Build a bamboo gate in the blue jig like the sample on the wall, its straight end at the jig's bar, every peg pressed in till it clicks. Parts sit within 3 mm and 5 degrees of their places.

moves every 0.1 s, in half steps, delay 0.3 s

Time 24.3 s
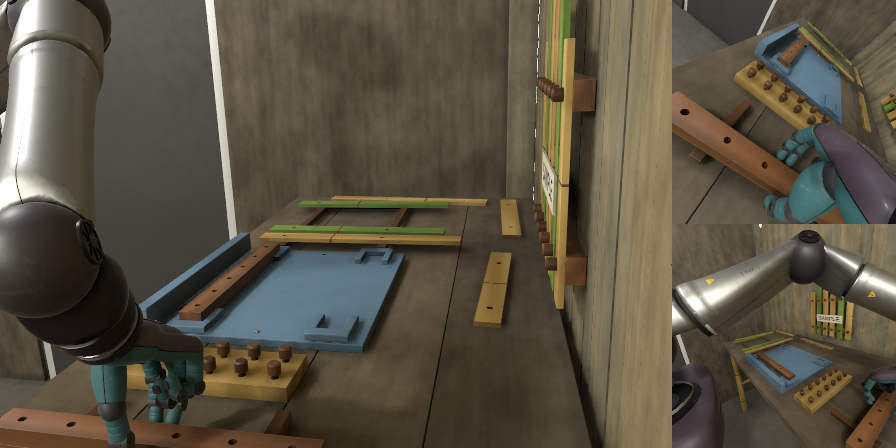C516 R446587379500600500525500597045t515517624i523576625m506577625r490540566l478539560e422492424

Ri500495500m500495500
Rt499504500i500495500m500495500
Rt499504500i500495500m500495500
Ri501500500m500495500
Rt500504499i500498499m500498499
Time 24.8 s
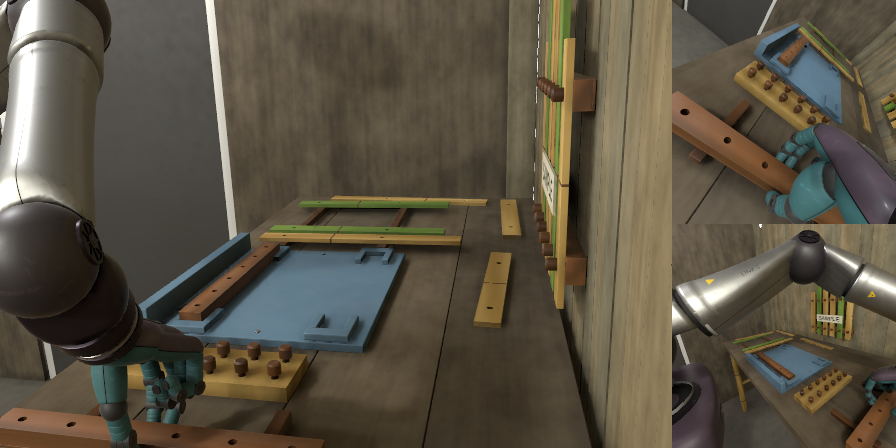C516 R446587379500600500525500597036t516521624i523571625m506572625r490540566l478539560e422492424

Rt502516496i499492498m500493497r500501498l500501498
Rt503527491i498486496m500488495r500500497l501500497
Rt503530490i498485496m500486495r500500497l501501497
Rt503530490i498484496m499485495r500500497l501501497
R498488500m499485494r500500497
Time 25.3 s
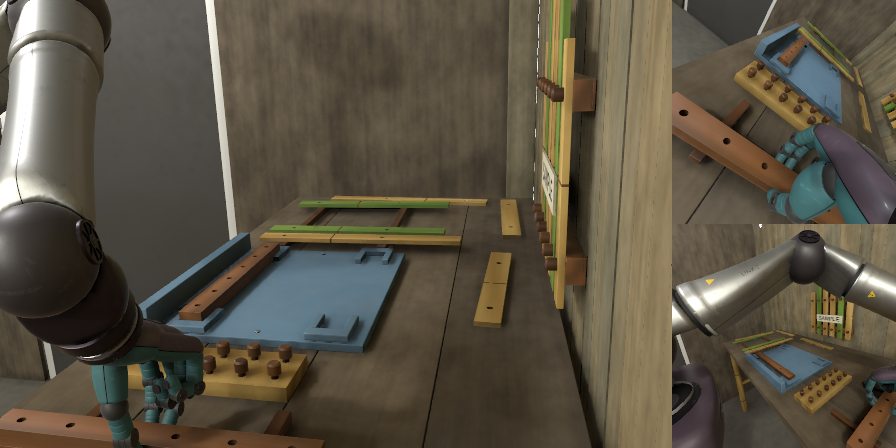C516 R446587379500600500525500597029t515524624i524568625m506568625r490540565l478539559e422492424

R500476502l500500498e499492508
R500458502r500500497l500500498e496482514
R503444508500504500500e494472519
R508440521500510500500r500501497l500501498
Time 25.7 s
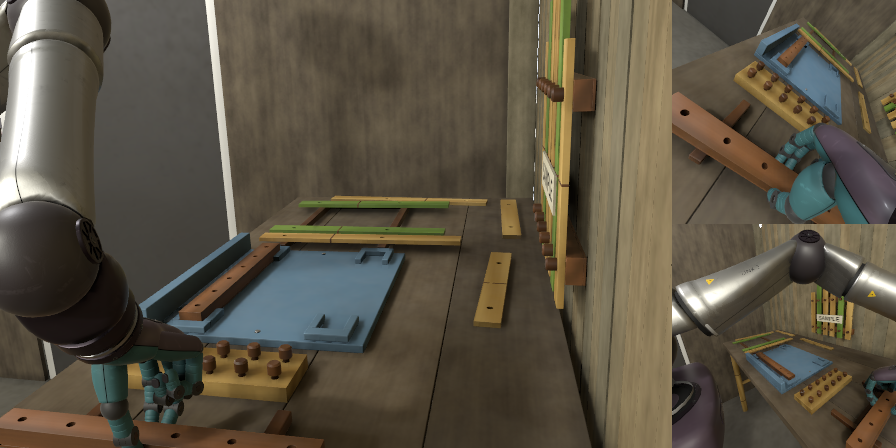C516 R446586379500600500525500597028t515525624i523568625m506568625r490540561l479540555e422491424

R516446536502518498500
R528464556502524498500
R534480570504530498500r500501499l500501498e497464556
R544492590504538498500e498464570
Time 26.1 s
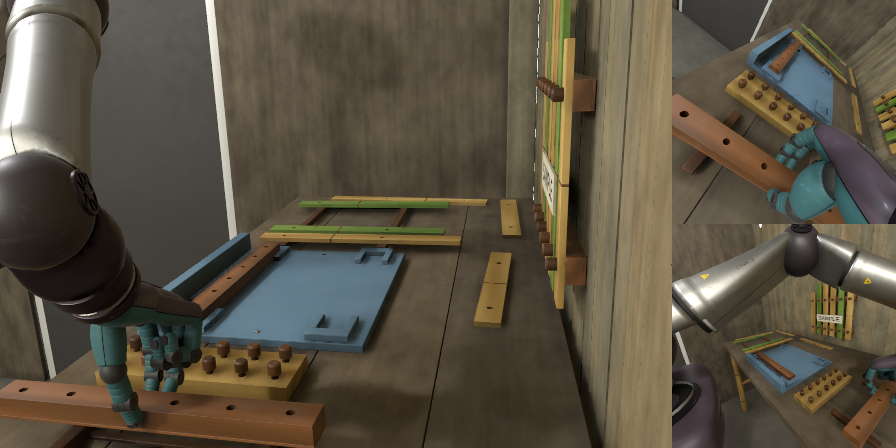C516 R447578381500600500528500596028t515524624i523567625m506567625r490541558l479541553e421487427

R552496605504546496500e494460582
R560496622506554497500r499501499e487452595
R565496632507560495500e480450604
R568498641507564495500e473450610
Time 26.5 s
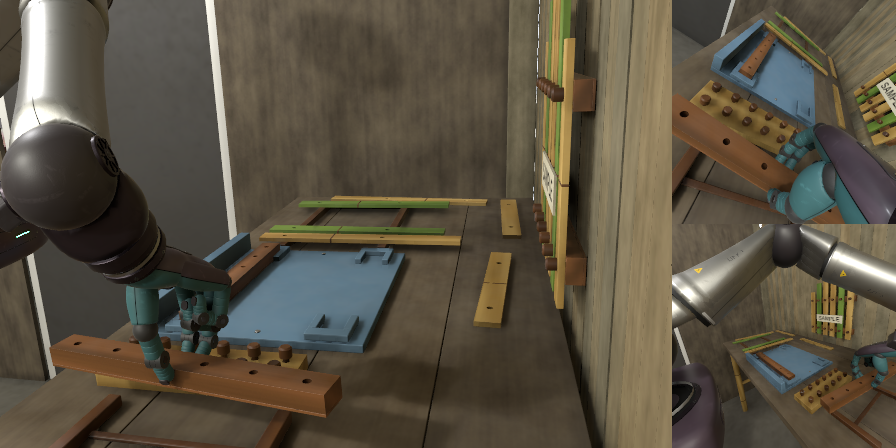C516 R454574393501600502546498589028t515524624i523567625m506567625r490542557l478542551e421480436

R568498643505564495500e465452613
R568498643505564493500e459456612
R568496643505564493500e453462611
R568498643503564492500e449470611
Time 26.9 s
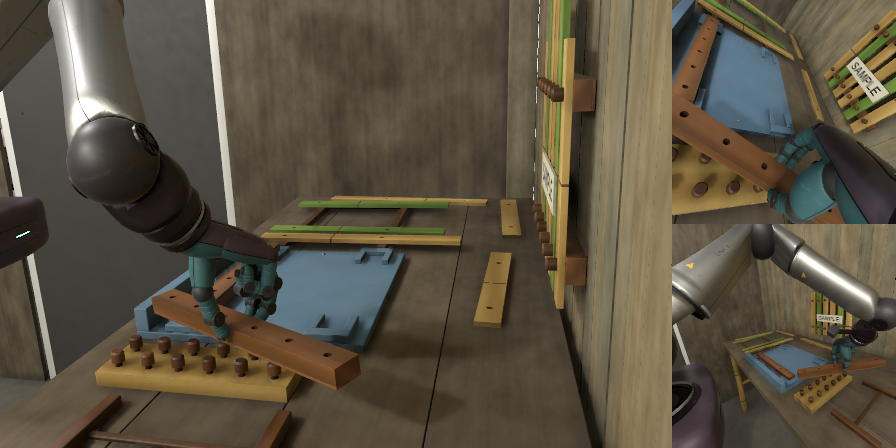C516 R466574415505600505573493568028t515524624i523567625m506567625r489542556l478542551e418472453

R568498643503564492500e447478609
R568498643501564492500e447488609
R568496641501564492500
R565496632499560492500
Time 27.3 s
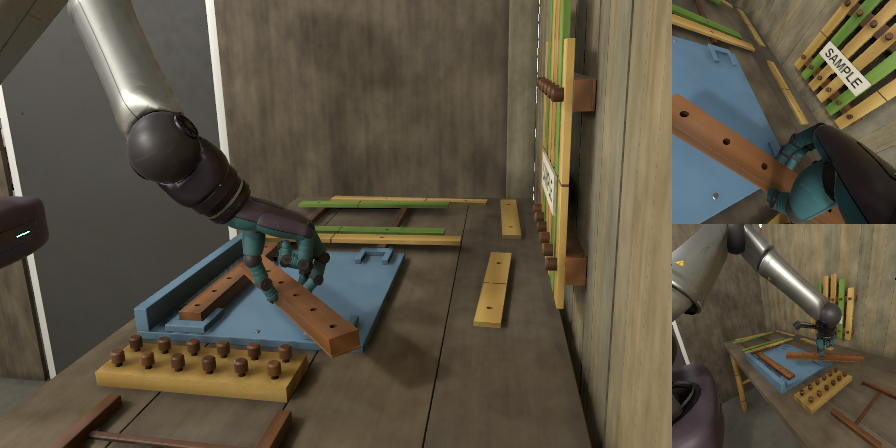C516 R476574436510599505591489541028t515524624i523567625m506567625r489542556l478542551e410466471

R558498622499554492500
R550498605499546492500
R542498589499538494500
R532508570498530496500
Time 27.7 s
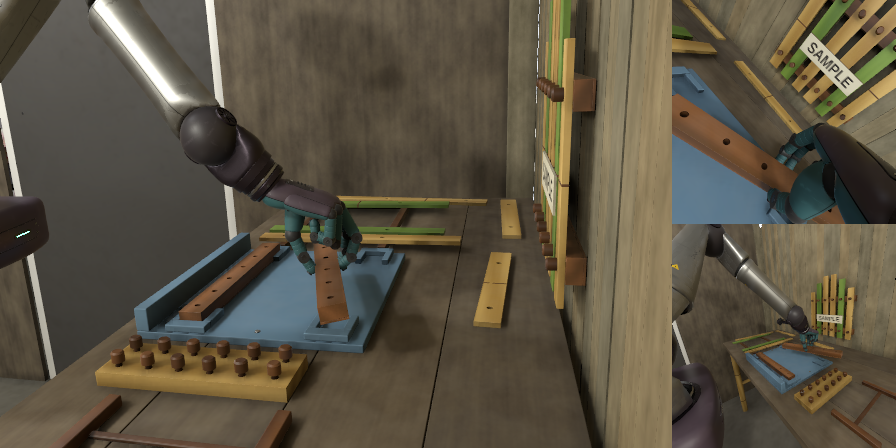C516 R490574462515599500599485501028t515524624i523567625m506567625r489542556l478542551e402465489

R524520553498522496500
R514532532500514498500
R508536515500508498500
R502530504
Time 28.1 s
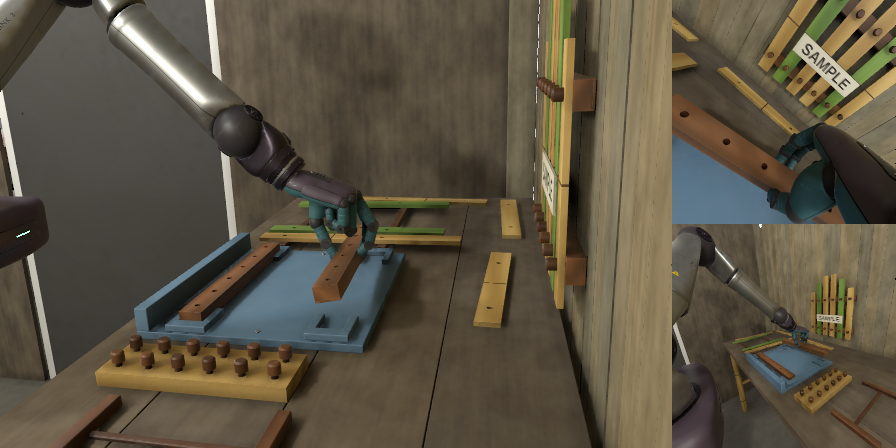C516 R497575477518598496596482480028t515524624i523567625m506567625r489542556l478542551e398469500

R500520500
hold
Rt502530489m500487495r500501500
hold
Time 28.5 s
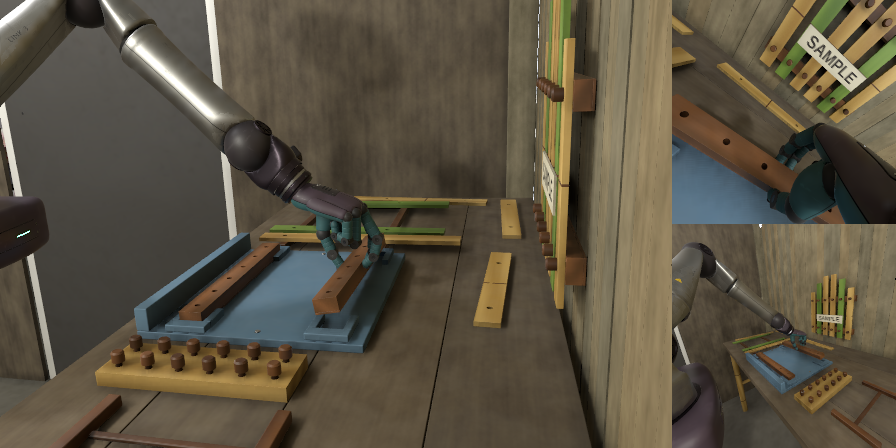C516 R498581480518598495595481475028t515524624i523567625m506567625r489542556l478542551e399476507

hold
hold
hold
R496496498
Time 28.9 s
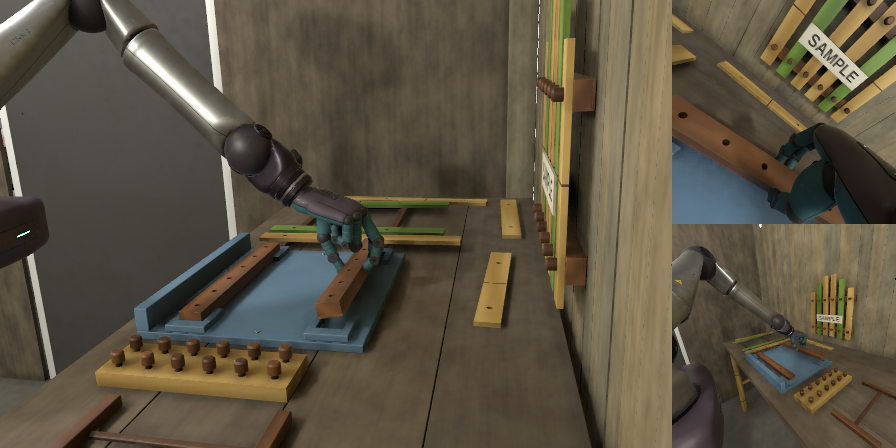C516 R498582480518598495595481475028t515525624i523567625m506568625r490543556l478542551e400478508

hold
hold
R498498498
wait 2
R498504498502500496500
R500508498503500494500
R500512500503500494500
R498512500
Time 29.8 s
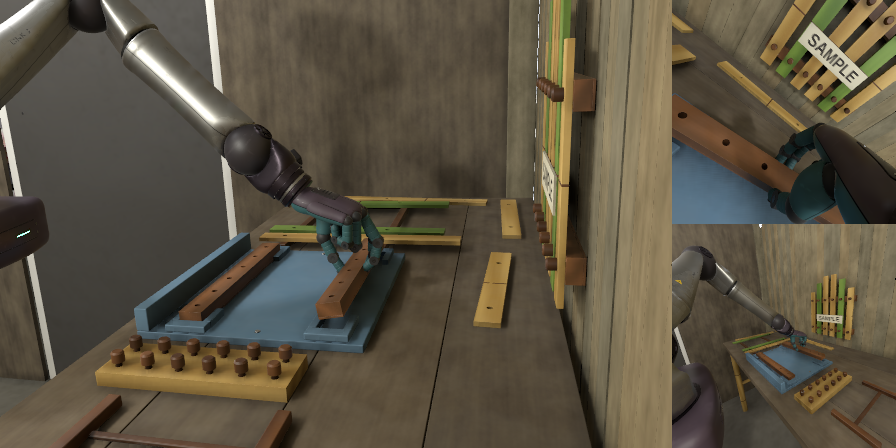C516 R498582479518598495595481475028t515525624i523568625m506568625r490543556l478542551e400478508

R496508500
R492504499
R492500499502502500500
R492500499502502504500
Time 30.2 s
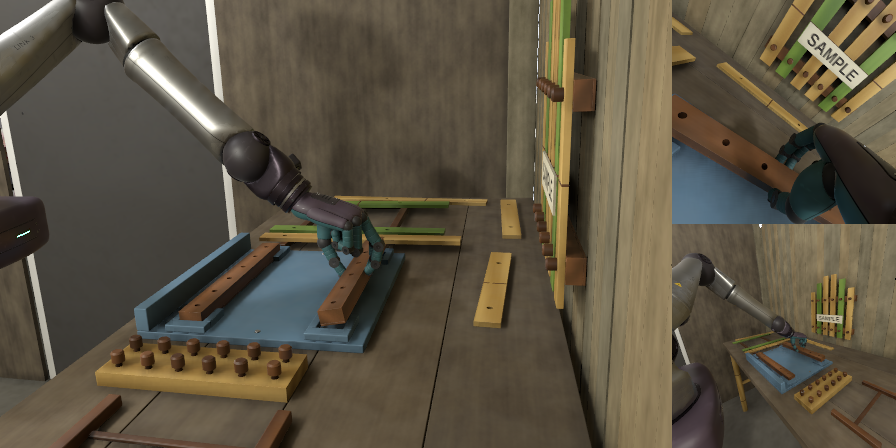C516 R499584480521598497594479475028t514525624i523568625m506568625r490543556l478542551e399482513

R496506500503500512500
R500510496506500521500
R502516496507500525500t503529490m499485494
R506506497507500523500
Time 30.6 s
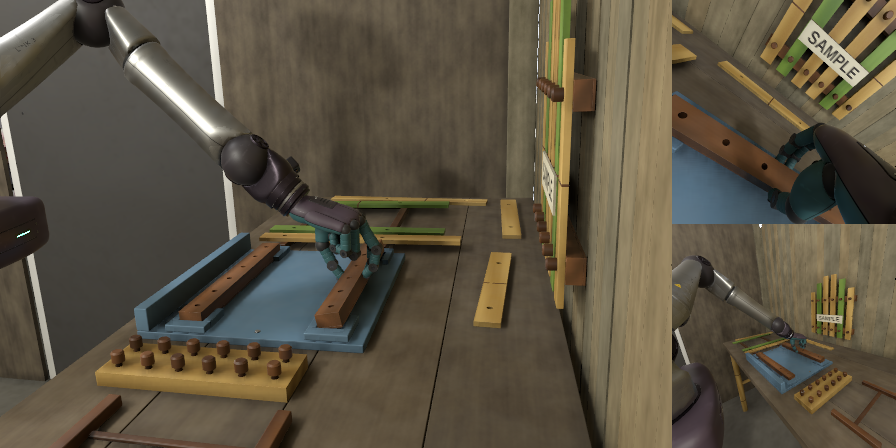C516 R498585480520598497594480474028t515525624i523568626m506568625r490543556l478542551e399483513

R506500499504498519500
R504500498503498512500
hold
hold
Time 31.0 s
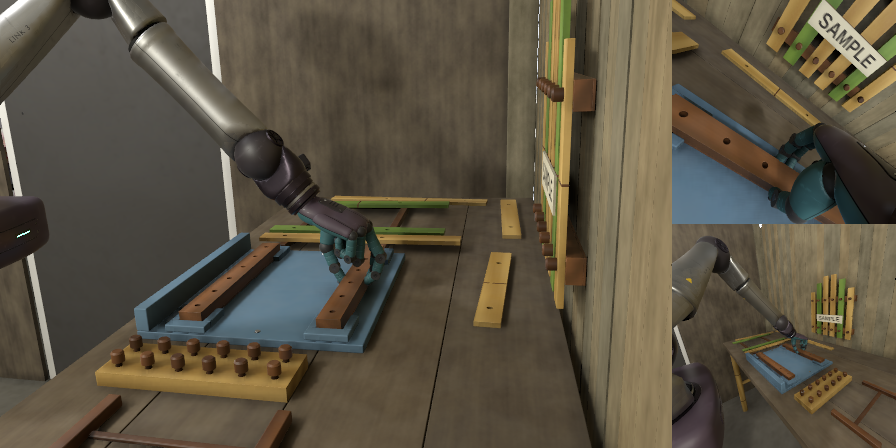C516 R498587480508600500596492473028t515526624i524569626m506569625r490543556l478542551e408473493

R500500500
hold
hold
hold
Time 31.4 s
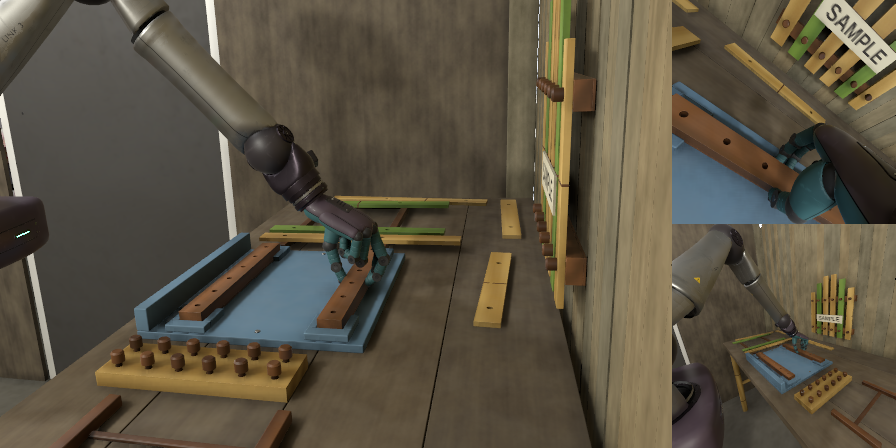C516 R499587480503600501596498474028t515525624i523568626m506569625r490543556l478542551e411470482

Rt502515497i499492498m500492498
Rt500501500i500500501m500499500
Rt500498500i500502500m500502500
Rt500497500i500504500m500504500
Rt500493500i500508499m500508500r500499502l500499501
Rt501493500m500507500r500500504l501498505
Rt501496500m500504500r500499505l500499504
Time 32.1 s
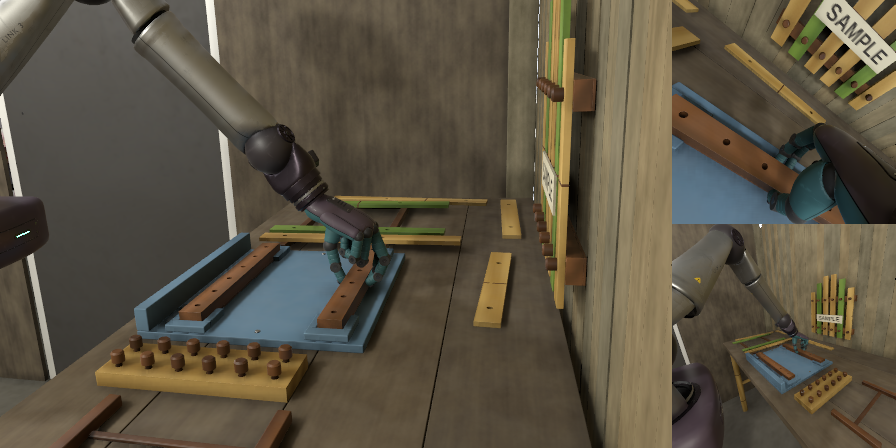C516 R499587480503600501596498474032t514523624i523570626m506570625r490543556l478542551e411470482

Ri500501500r500499503l501498504
R498492498t500501500r500497504l500499504
R498482498l501499504
R498468498r500499503
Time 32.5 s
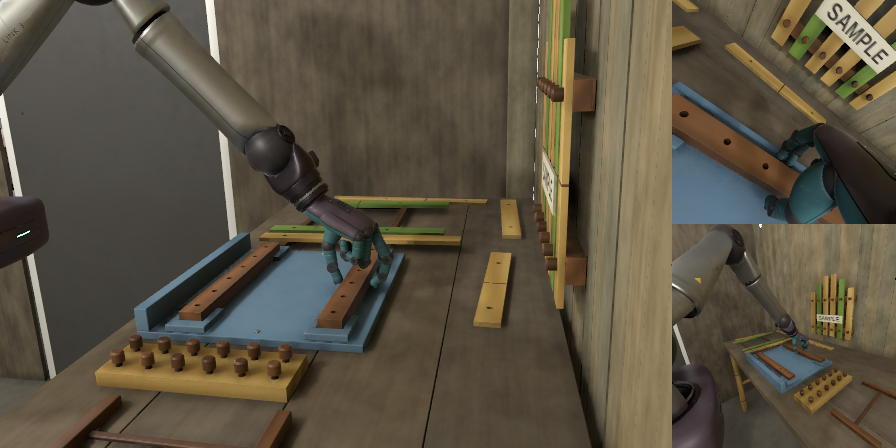C516 R499588480503600501596498474045t515516624i523577625m506577625r490542561l478540555e411470482

R496450498r500500502l501500502
R496440498
R496436498r500500502
R498444500
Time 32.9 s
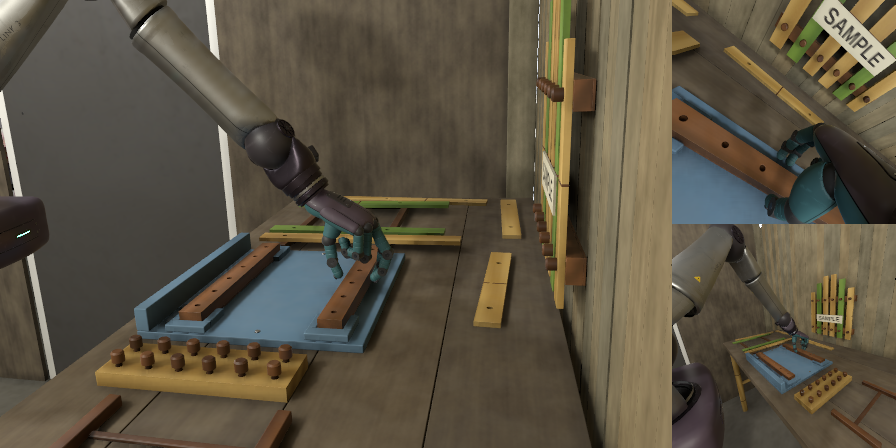C516 R499584480503600502596498474044t515517624i523577626m506577625r490540564l479539559e411469480

R498454500
R498468500
hold
R498492498
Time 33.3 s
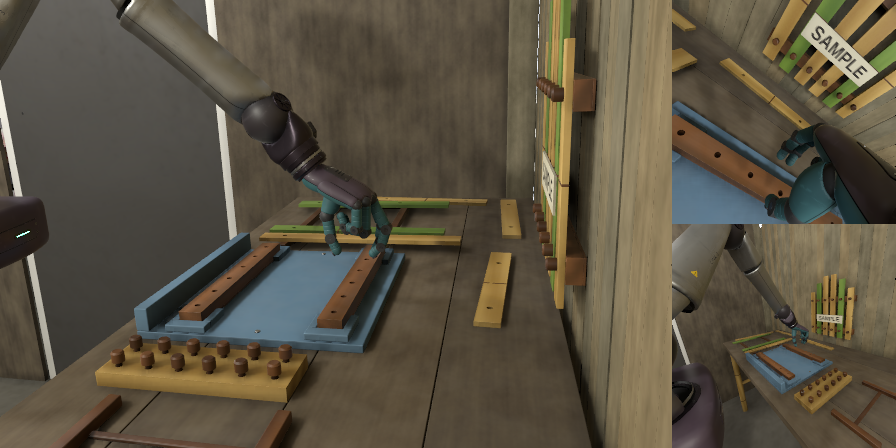C516 R499575479503600501596498474044t515517624i523577626m506577625r490540566l479539560e407463473

hold
hold
B500502500
B501507500
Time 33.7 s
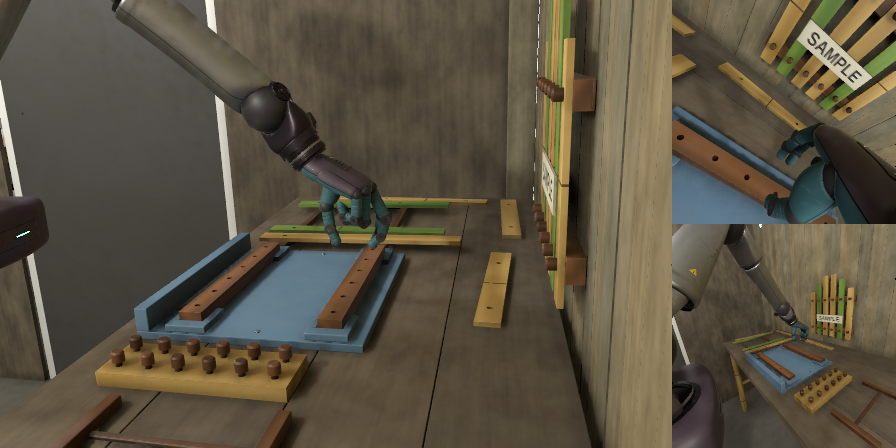C516 R499572479503600501596498474044t515517624i523577626m506577625r490540566l479539560e406461471

B503514500
B505522499
B507530499
B508537499
B509543499
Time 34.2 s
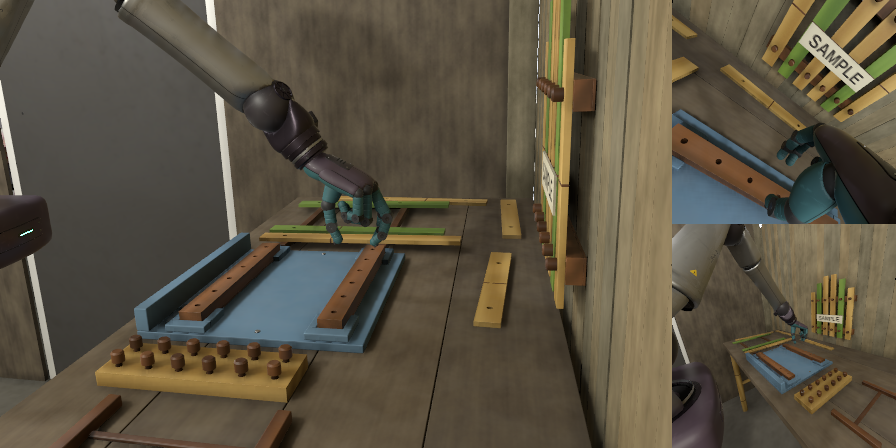C516 R499572481503600502596498474044t515517624i523577626m506577625r490540566l479539560e407461474

B510548499
B511553498
B513557498
B513561498
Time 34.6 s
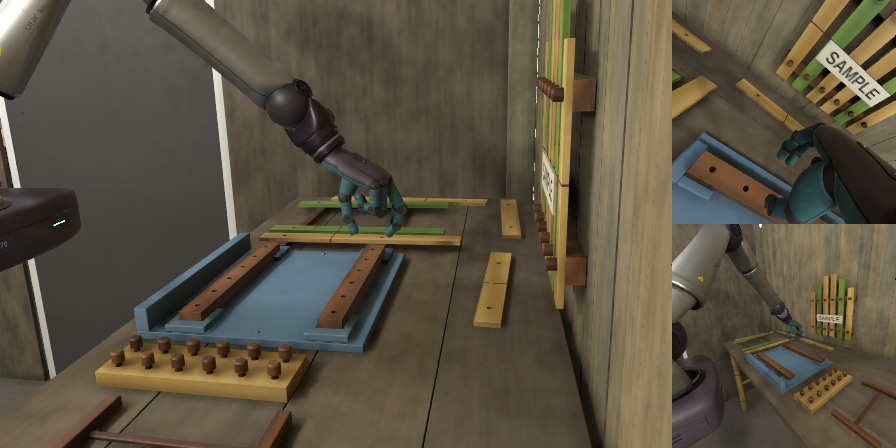C516 R506572494503600502596498474044t515517624i523577626m506577625r490540566l479539560e414461488

B514564499
B514567498
B515568498
B515568498
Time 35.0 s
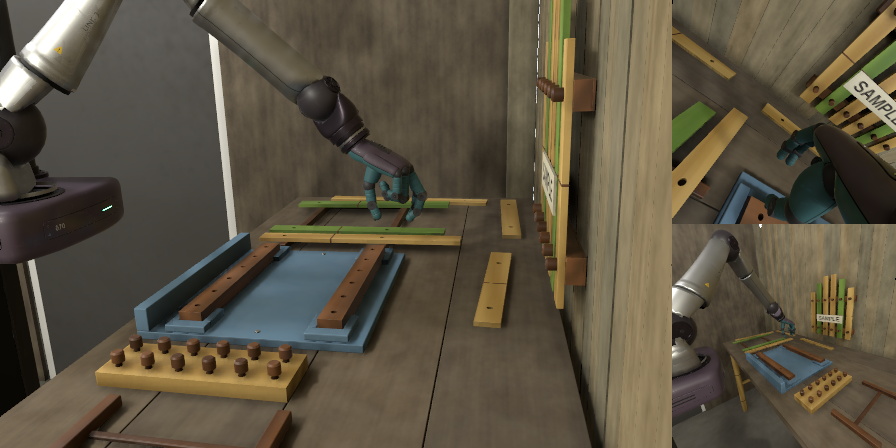C516 R517572515503600502596498473044t515517624i523577626m506577625r490540566l479539560e426461510

B514568498
B514567498
B514565498
B514562499
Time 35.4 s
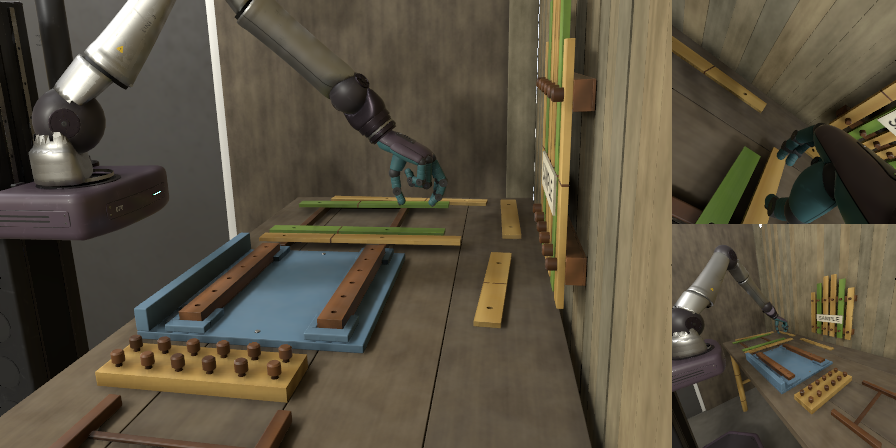C516 R533572545503600501596498472044t515517624i523577626m506577625r490540566l479539560e439461537

B513558499
B511554498
B510549498
B509543499
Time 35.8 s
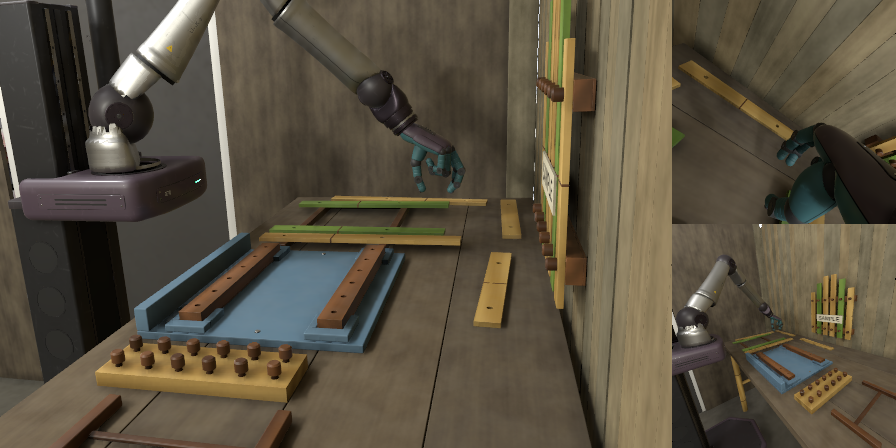C516 R546572570503600501596498472044t515517624i523577626m506577625r490540566l479539560e453461563

B508536499
B507530499
B505523499
B503516500
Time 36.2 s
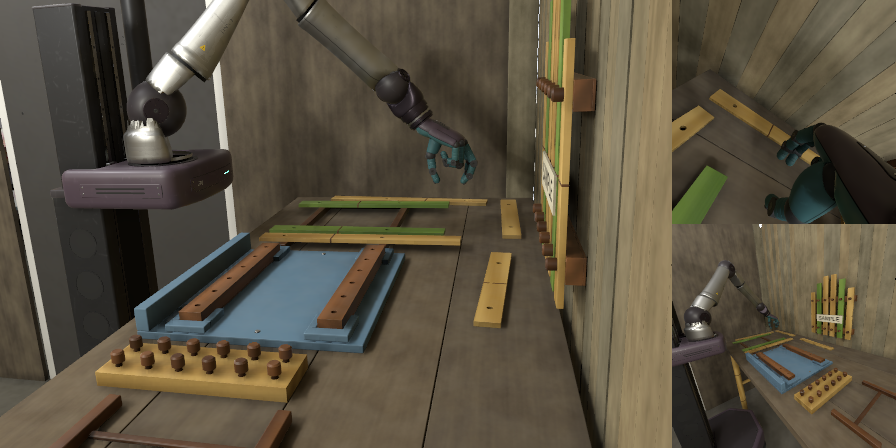C516 R556572590503600501596498472044t515517624i523577626m506577625r490540566l479539560e463461583

B501508500
hold
hold
hold
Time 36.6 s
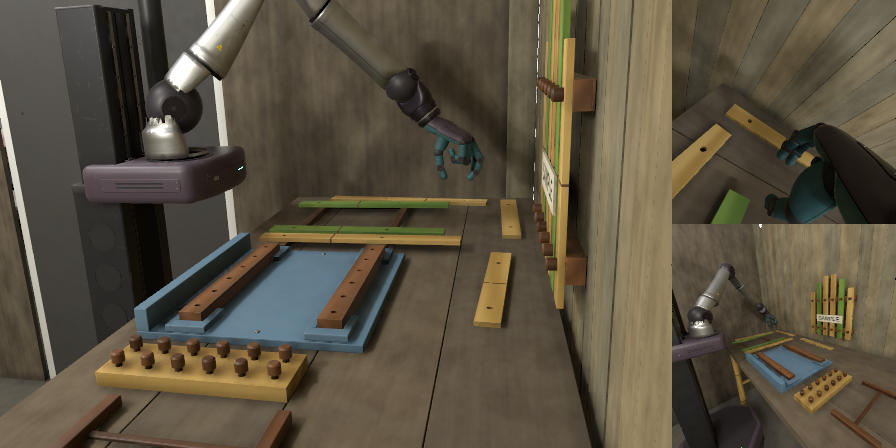C516 R562572599502600501596498471044t515517624i523577626m506577625r490540566l479539560e468461593

hold
hold
hold
hold
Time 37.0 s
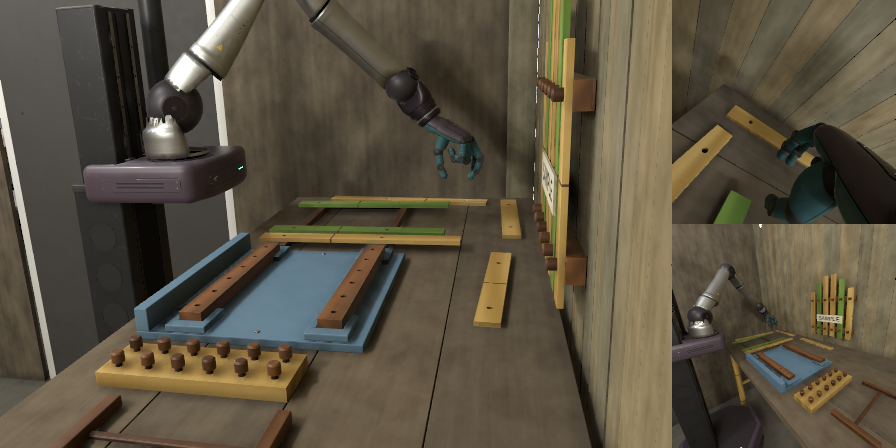C516 R562572599503600502596498471044t515517624i523577626m506577625r490540566l479539560e468461593

R489498491500506500500
R476498479500516500500
R460500465500528500500
R446500449500540500500
R427502435500552502500
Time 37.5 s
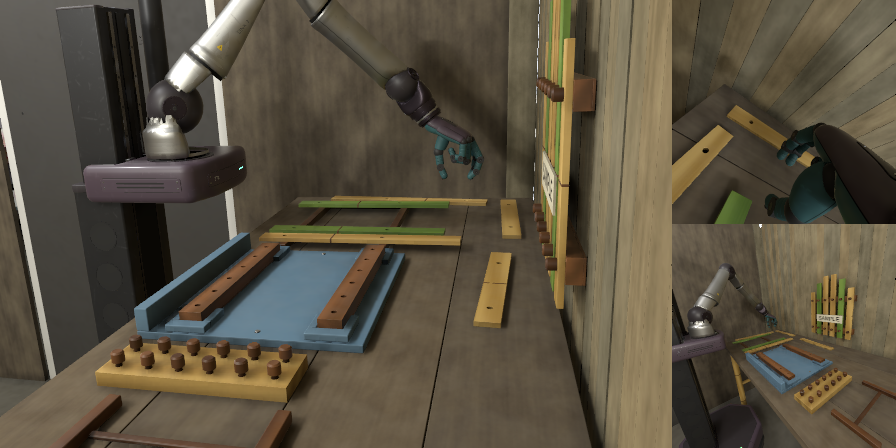C516 R561572599502600501596498471044t515517624i523577626m506577625r490540566l479539560e468461593

R413500421500562502500e463482538
R400502412500570502500
R394502405498576502500
R393502403498578502500
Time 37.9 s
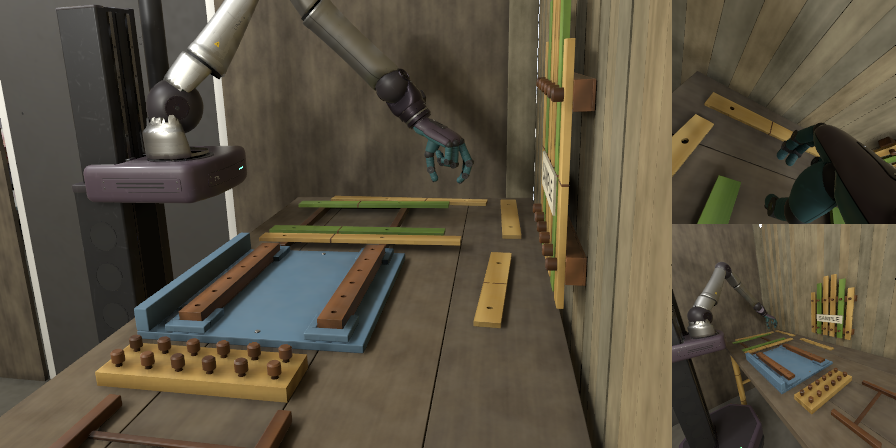C516 R555572593503600501589498455044t515517624i523577626m506577625r490540566l479539560e464458598

R393502401500578502500e479488504
R391502401500578502500e484490498
R391502403500578502500e491492493
R392502405500578502500e496492485
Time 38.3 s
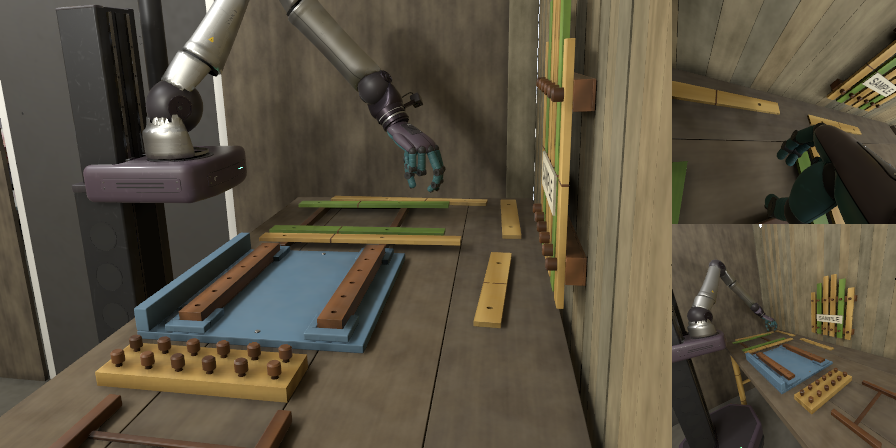C516 R537573577502600500560499420044t515517624i523577626m506577625r490540566l479539560e458455602

R398502408500574502500e502494480
R407502417500566504500e505496478
R420504428502556504500e507498471
R436512444502546502500e514500467
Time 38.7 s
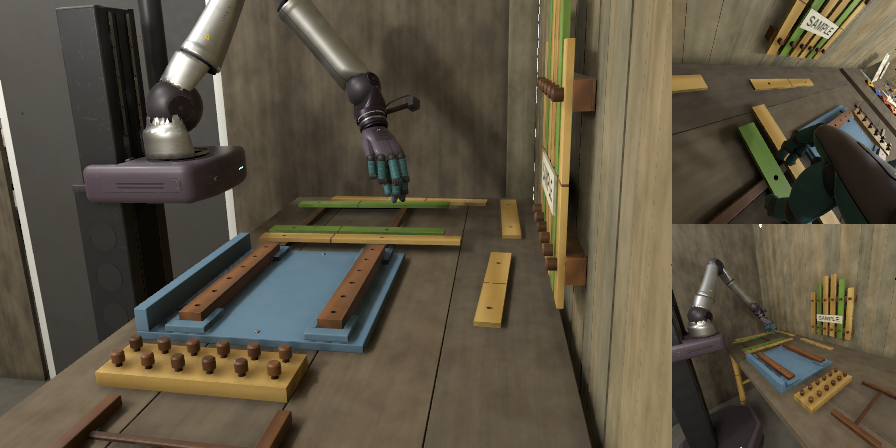C516 R519573560502600500519499402044t515517624i523577626m506577625r490540566l479539560e456453601

R451522456500534500500e522508470
R469534472500522500500e529514475
R484538486e531518479
R493532493e526516485
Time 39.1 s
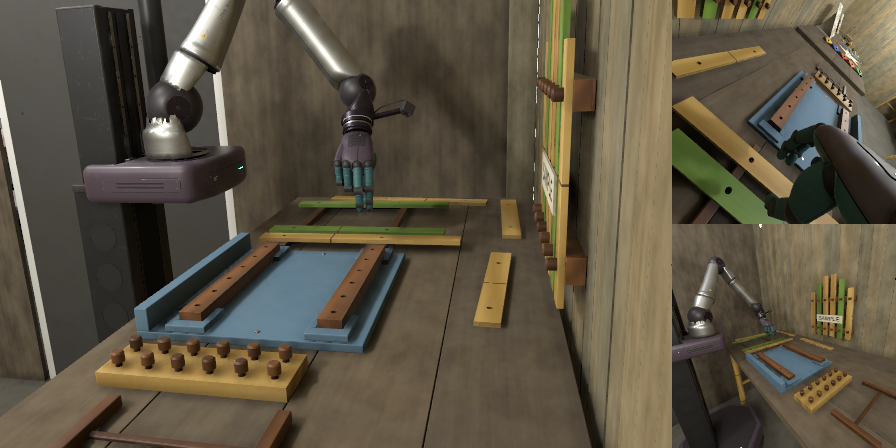C516 R506574549500600500487500401044t515517624i523577626m506577625r490540566l479539560e456453597

R496522498
hold
R498504500
hold
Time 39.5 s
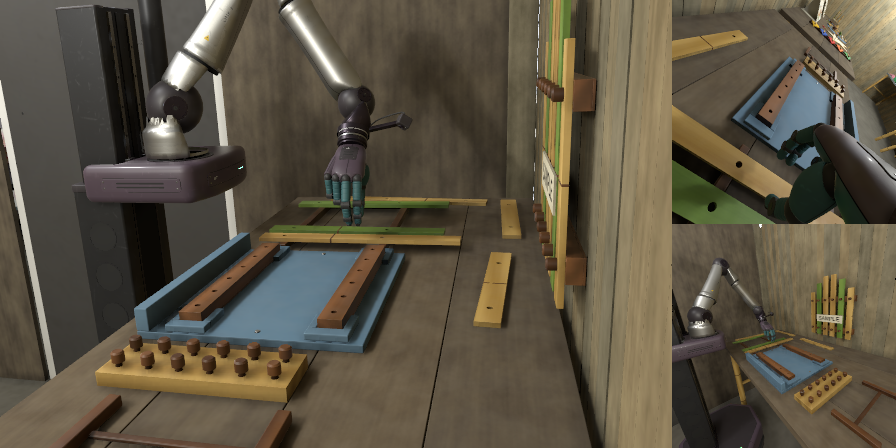C516 R502579545500600500475500403044t515517624i523577626m506577625r490540566l479539560e461455593

hold
R498510500
R496522500
R496532500
R496536498
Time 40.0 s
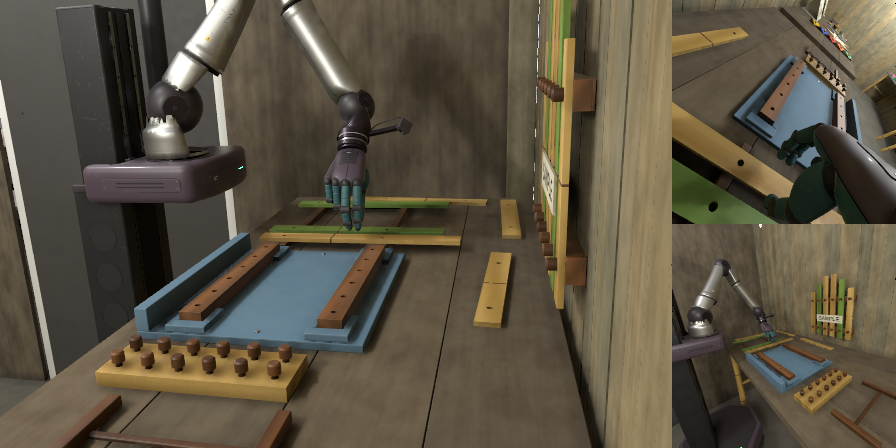C516 R501582545500600500475500403044t515517624i523577626m506577625r490540566l479539560e462456593

R498530498
R498522498
R498512500
hold
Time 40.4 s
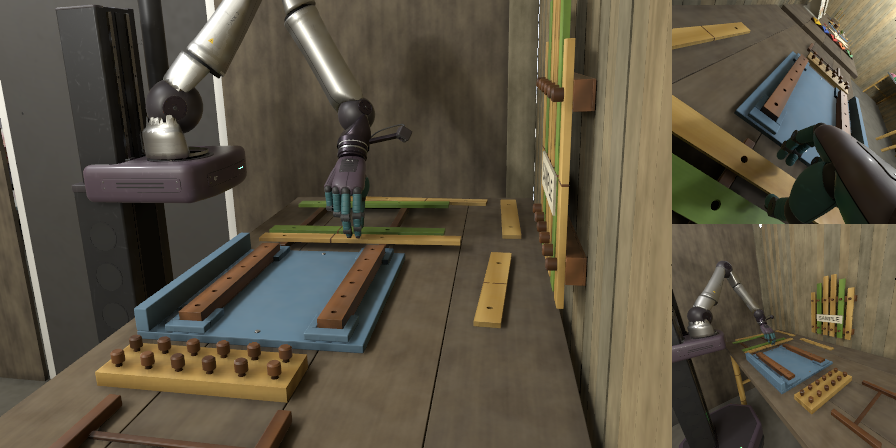C516 R501585545500600500475500403044t515517624i523577626m506577625r490540566l479539560e466459594

hold
hold
Rt500504500i500495500m500495500
hold
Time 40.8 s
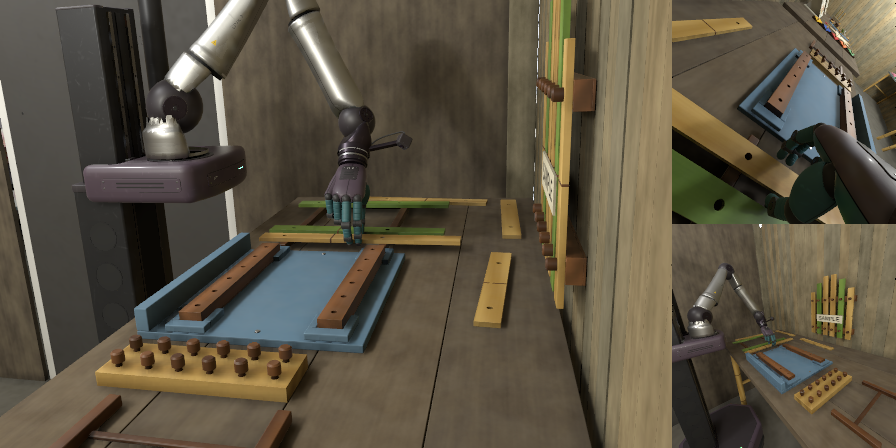C516 R501589545500600500475500403044t515518624i523577626m506577625r490540566l479539560e468461594

Rt500504500i500495500m500495500
Rt500504500i500495500m500495500
Ri500495500m500495500
Rt500499500i500499500m500499500
Rt501511498i500495499m500495498r500501498l500500499
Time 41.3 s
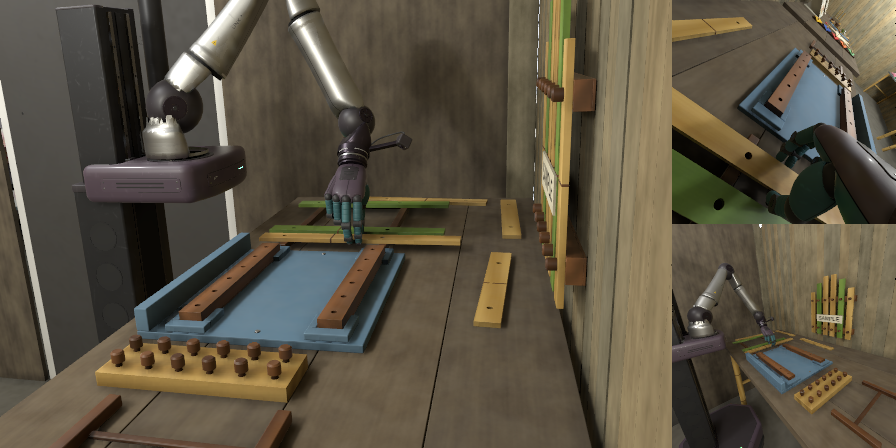C516 R501589545500600500475500403037t515521624i523572626m506573625r490540566l479539560e468461594

Rt502523494i499490497m500490496r500500497l500500497
R498498500t503532489i498485495m499486494l501500497
R498490498t502530490r500500497
R498478498t503530490i498484496m499485495r500500497l501501497
R496458496
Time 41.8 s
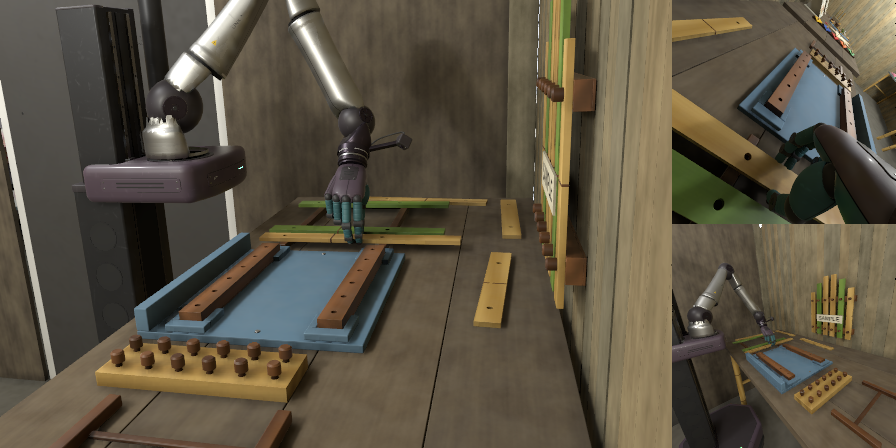C516 R501589545500600500475500403032t515522624i524570626m506570625r490540565l479539559e468461594

R497444494r500500497e461466491
R494440479m500485494r500501497l500500498e457466485
R490446463e464470480
R485462440t502531489r500501497l500500498e477480473
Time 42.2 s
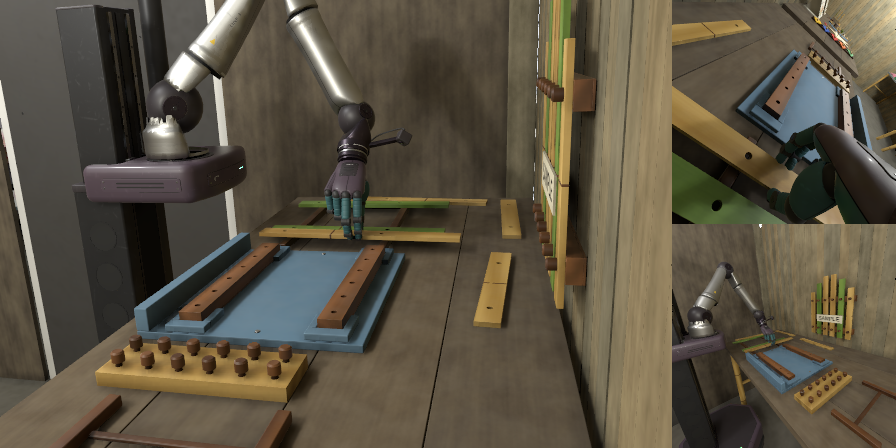C516 R501586545500600500475500403030t516524624i523569625m506569625r490540561l479540555e466459593

R481478425
R477490407
R475496390r500501499l500501499
R472498378
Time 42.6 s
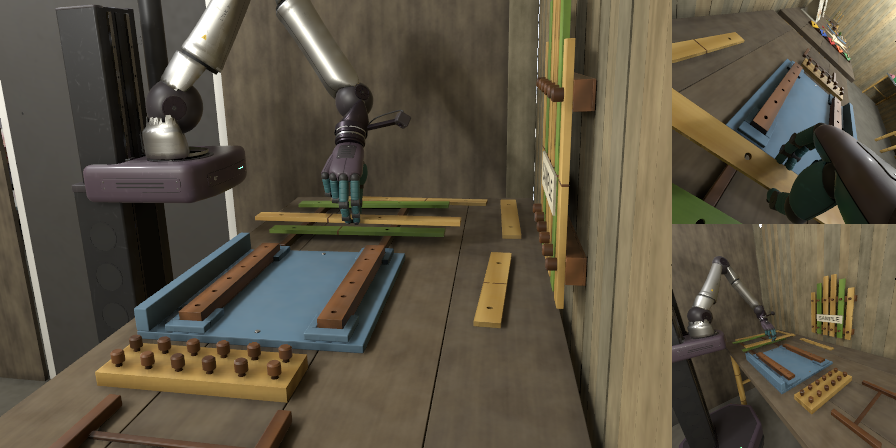C516 R500577539500600500475500403030t516524624i523569626m506569625r490541558l479540553e459453590

R469498370e517510444
R469498366r499501499l500501499e517514440
R468498363e516516433
R469498366e513516427
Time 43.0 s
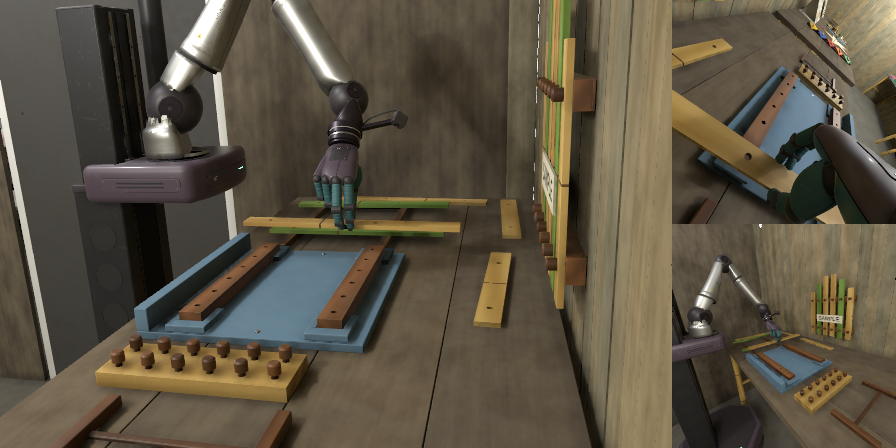C516 R497576522500600500475500403030t515524624i523569626m506569625r490542557l478541551e460453582

R469498370e509518425
R471498382e504518428
R474498396e501516436
R479498417
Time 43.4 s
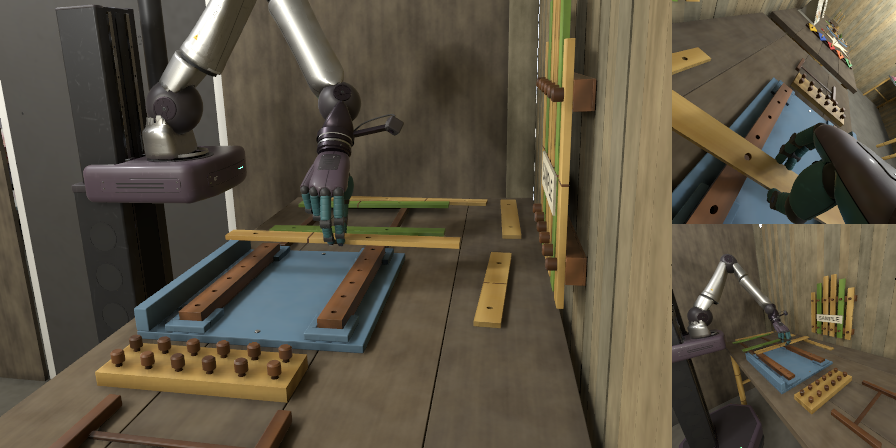C516 R492576500500600500475500403030t515524624i523569626m506569625r490542556l478542551e463455571

R483500436
R489510456
R491520473
R495522487
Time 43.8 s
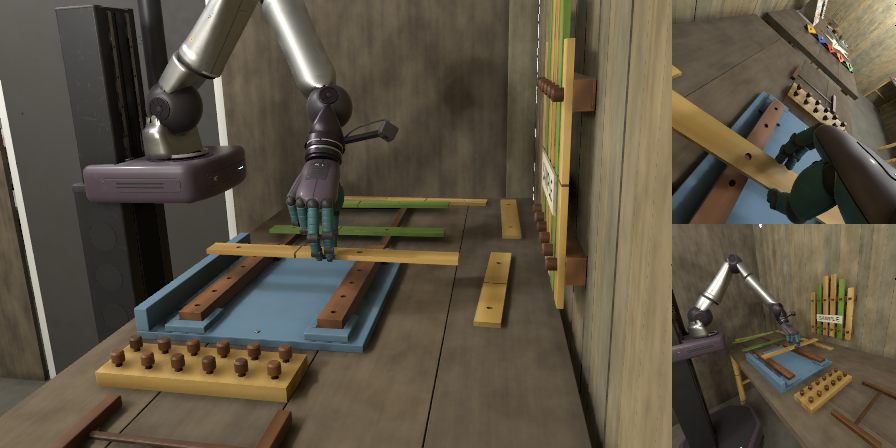C516 R488576481500600500475500403030t515524624i523569626m506569625r490542556l478542551e463458560

R497518494
hold
hold
hold
